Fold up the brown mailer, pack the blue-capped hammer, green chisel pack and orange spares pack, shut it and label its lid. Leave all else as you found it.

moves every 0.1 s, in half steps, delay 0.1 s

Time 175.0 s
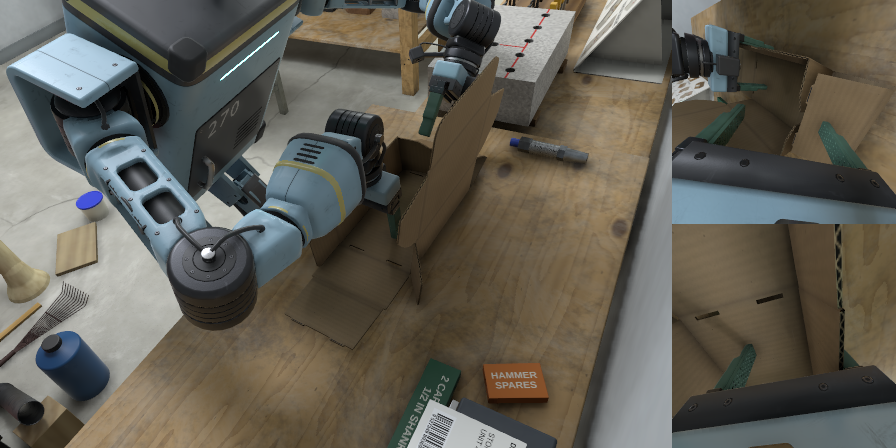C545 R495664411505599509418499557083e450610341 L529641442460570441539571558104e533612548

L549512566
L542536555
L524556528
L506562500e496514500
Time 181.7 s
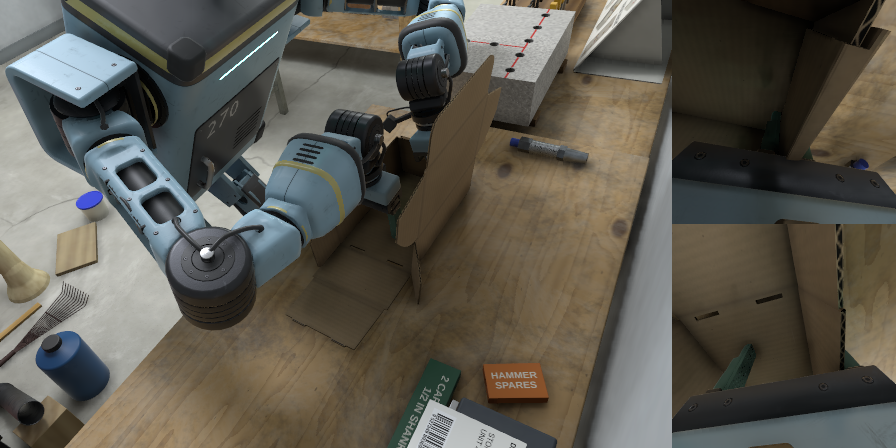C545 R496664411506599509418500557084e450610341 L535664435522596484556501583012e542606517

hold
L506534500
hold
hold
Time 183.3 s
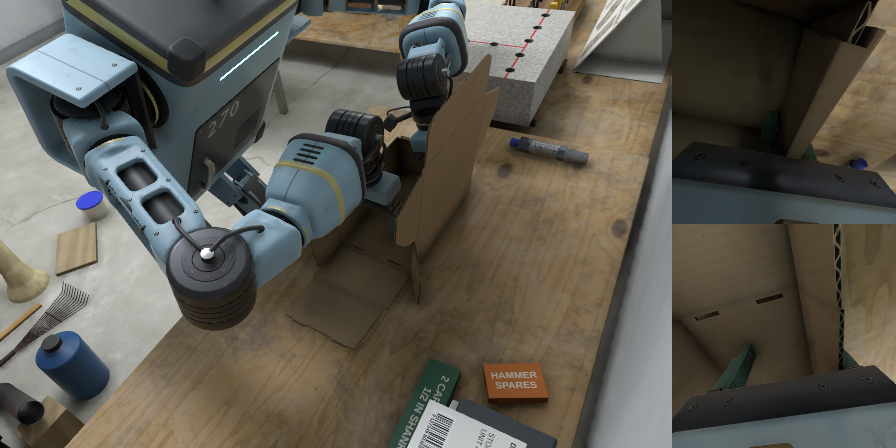C545 R496664411505599509418499557083e450610341 L535663435522596486556500583033e542605517

R496518498 L484488501507500513540
R493494485 L472494500513500515540
R485466467506500504495 L466498495515500515540
R468454453504504498500 L460500493515500511534
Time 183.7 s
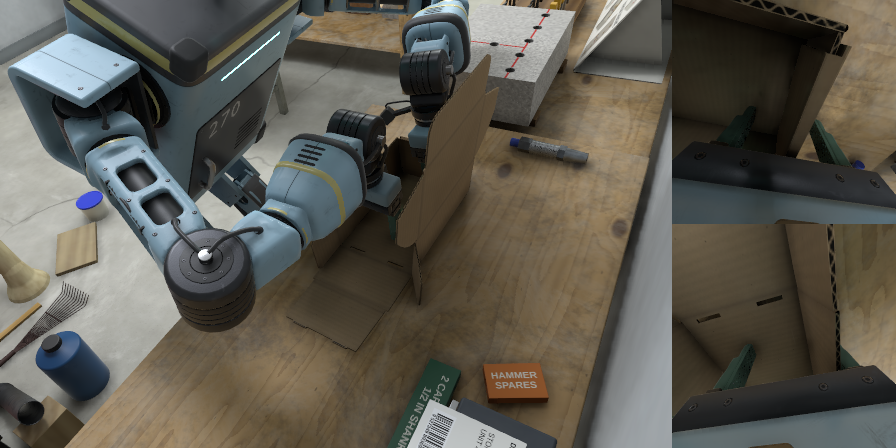C545 R495661407504599511418497557078e447608338 L530661435512599494555499583090e542604513

R448462446502510496497 L458502493515500507500
R441474439504520498500 L468504493
R443480433506528498497 L480510494
R449488432508536501500e397482460 L492526497
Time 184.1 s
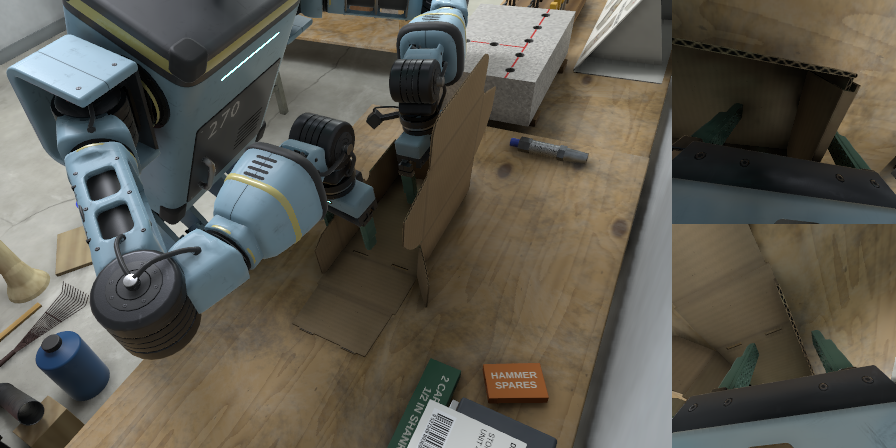C545 R483654394508599513427497568072e428605328 L523662434509600500555495583110e541605507

R459494433510544503500 L496536500
R487500441510550505500 L500528502
R514504455511552507500 L500526502504500500500
R530506470511552507500
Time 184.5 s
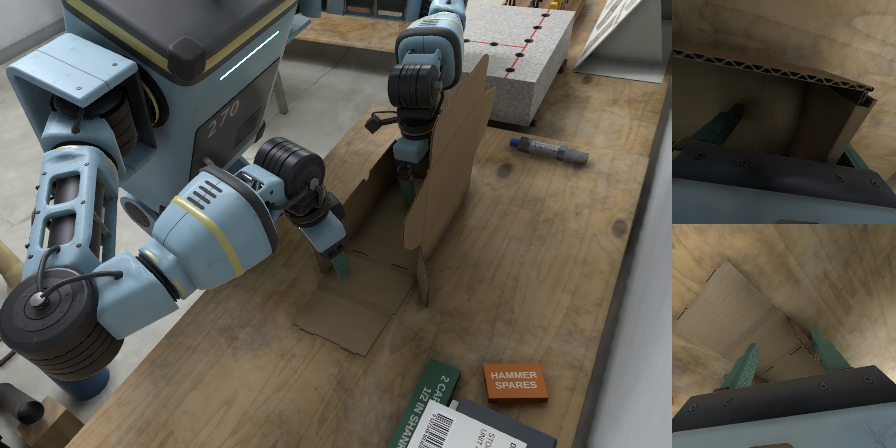C545 R478653382511598516451491587072e414603324 L523664433508600498556498583109e541606508

R534504481511552507500
R535504493509554507500
R534504507509554507500
R530504524509554509500e535506509
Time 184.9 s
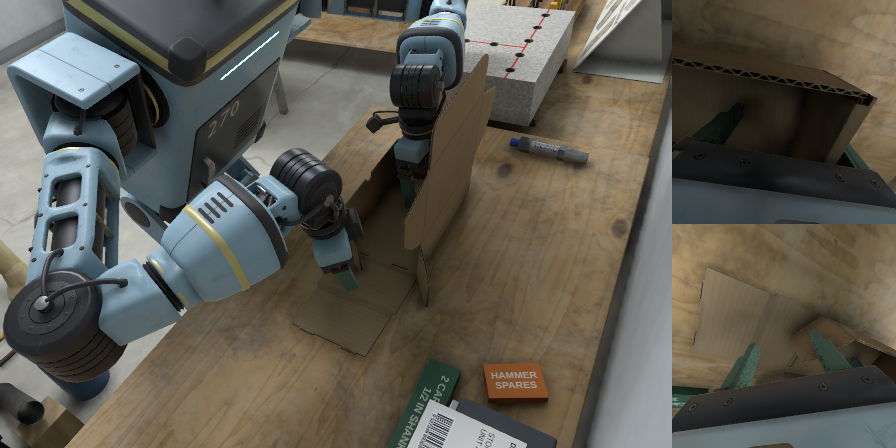C545 R486654380513597520495481598072e416605324 L523664433507600497556499583108e541607508

R527504536511552511500e543504511
R520504550511550517500
R507504559512550521500
R492502570512546521500
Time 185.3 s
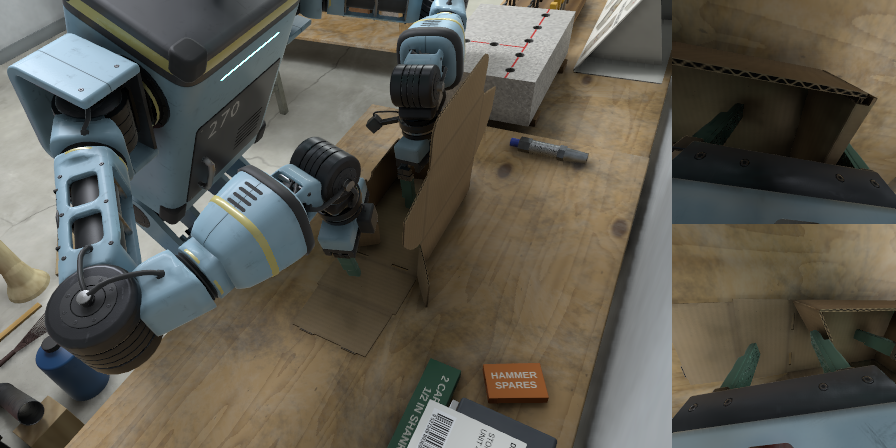C545 R490655391509597523535476591072e426607327 L523664433506600497556499583108e541607508

R478502573511540519500
R482502547507524513500
R493502508502508504500
R497500458496506494500
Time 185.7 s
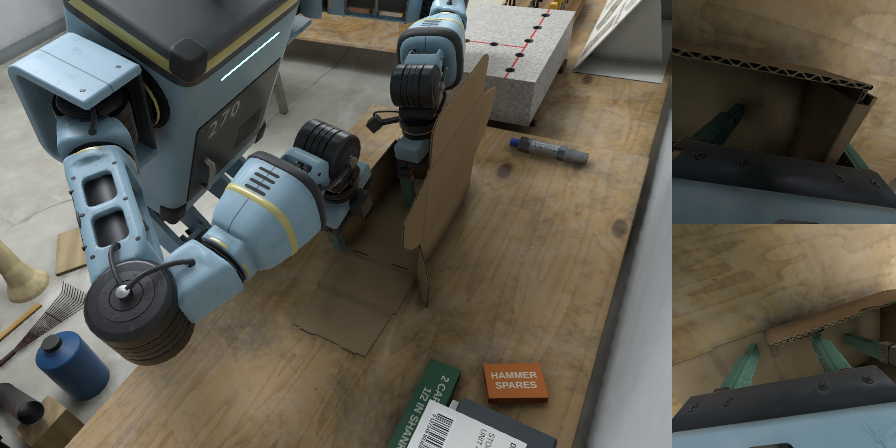C545 R486655400505597525554476581072e431609330 L523664433506600497556499583108e541607508

R497494413495514486500
R486494397503528490500
R480496400514540497500e386478473
R487500411524548502500
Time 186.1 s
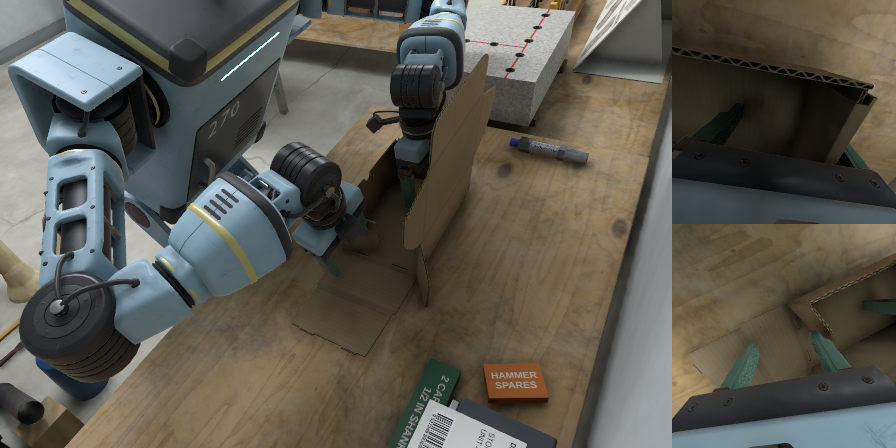C545 R484653381516595526567470568072e411605323 L523664433506600497556499583108e541607508

R502504420528550502500
R515508431530550502500
R527508436532548501500
R549510436526540500500
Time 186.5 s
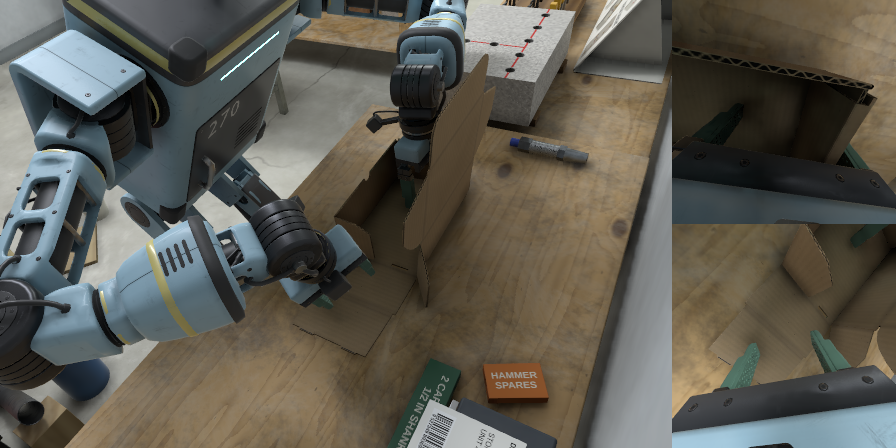C545 R486654365527588539587460531072e397604323 L523664433506600497556499583108e541607508

R571512437518528499500
R588512447510514501500
R591512463504506500500e582514508
R582512508
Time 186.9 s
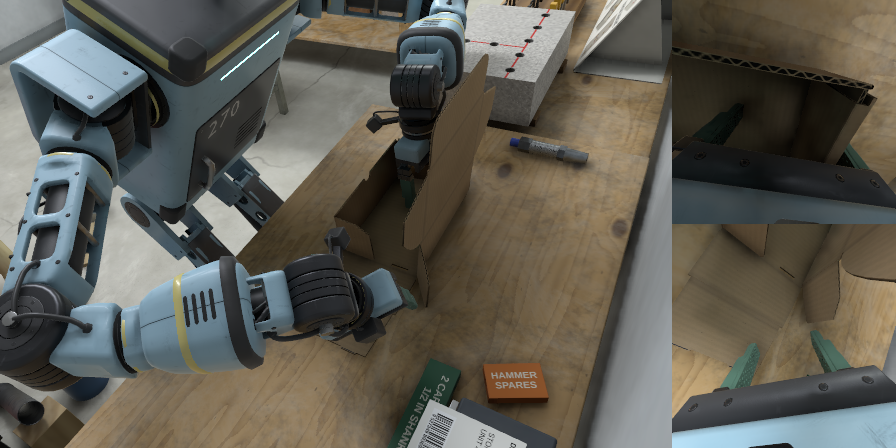C545 R503657354532585543590459514072e409608324 L523664433506600497556499583108e541607508

R560514553
R513514565
R468510552498498500500
R432502527490494495500
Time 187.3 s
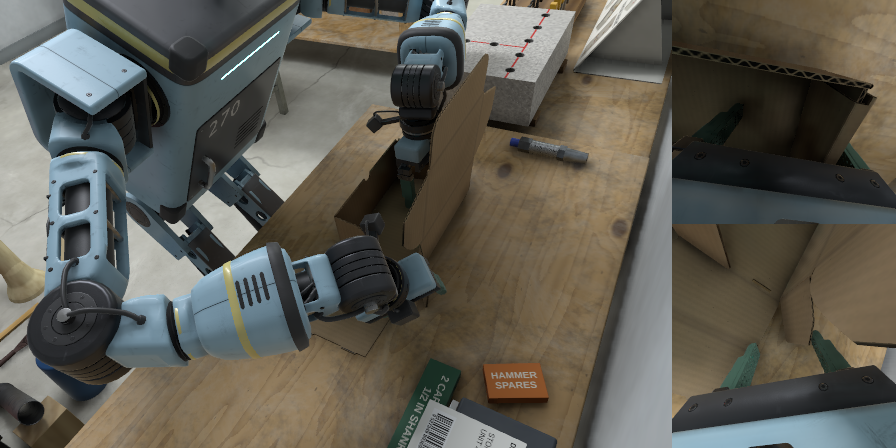C545 R507659366532585542590458515072e414610325 L523664433506600497556499583108e541607508

R413498509481488492500
R422494518468478493500
R443494538458470495500e490478495
R474496550456464495500
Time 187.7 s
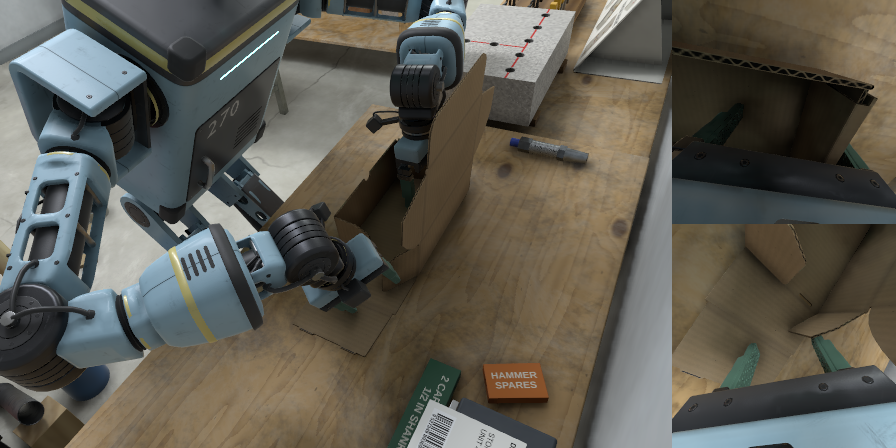C545 R491658371532591527583459538072e403606323 L523664433506600497556499583108e541607508

R500496554458462495500
R529496559460460493500
R554494558465460491500
R579494544471464490500
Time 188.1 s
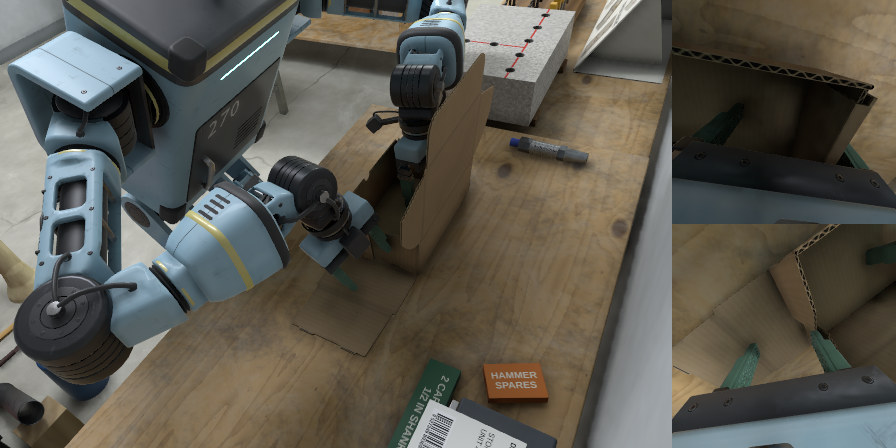C545 R496656383533594508565471570072e421607326 L523664433506600497556499583108e541607508

R588496523479472488500e586494529
R559498509489484493500e547492516
R514498499
R463496485506498506500
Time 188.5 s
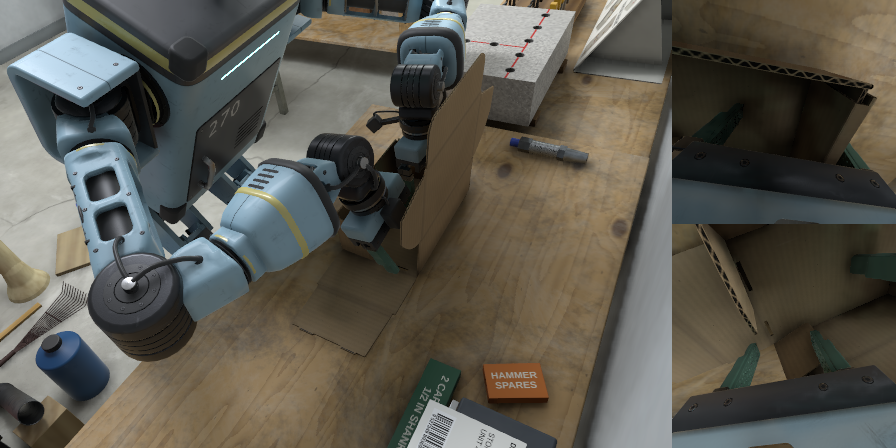C545 R508655387537593503553476581072e432607330 L523664433506600497556499583108e541607508

R428494472509496517500
R415498459508494523500
R418506449504496524516
R426516442502498526500
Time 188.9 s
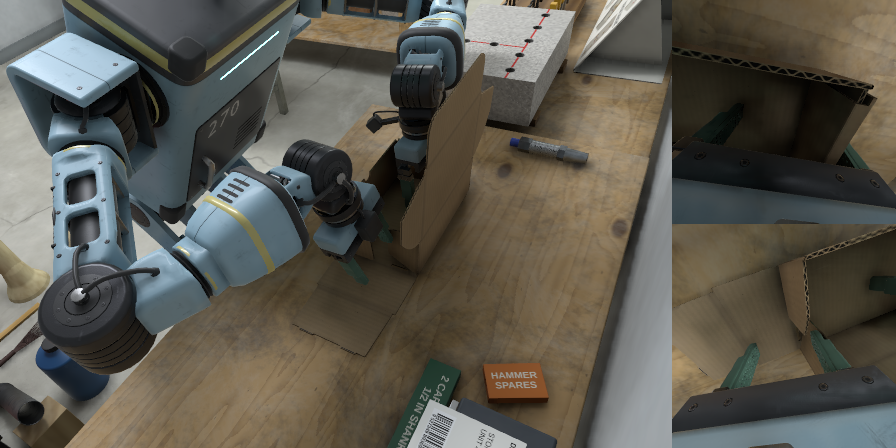C545 R491655379523597508554480582072e419604325 L523664433506600497556499583108e541607508

R436524441498496526532
R450528446496498524500e468490493
R461526455496498520500
R480516472497500512500
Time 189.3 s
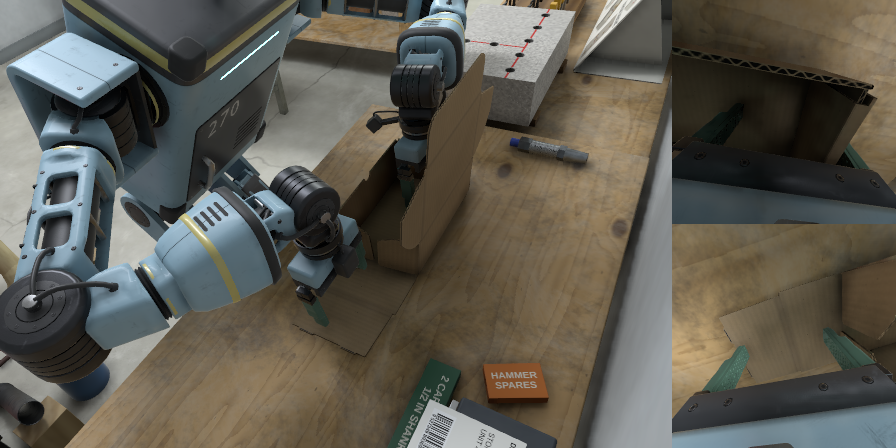C545 R480660368507599507555490583104e411603323 L523664433506600497556499583108e541607508

R493508489
hold
hold
R507504483500494500500
